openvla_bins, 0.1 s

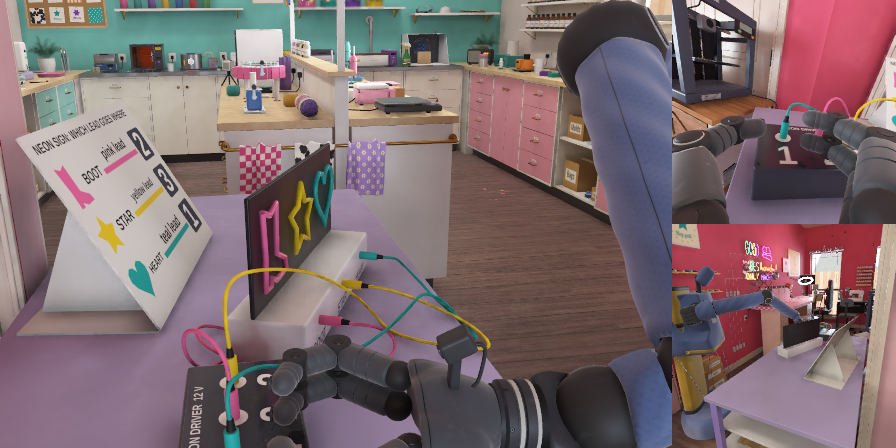R -51 157 499, -100 1 -3, -3 -39 92, 41, tips 0 -32 159, 15 31 160, -15 31 160. Base. Camera 391, -1 -95 -30

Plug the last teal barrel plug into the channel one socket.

139 116 124 130 132 118 68 128 128 128 128 128 128 128 128 128 128 128 128
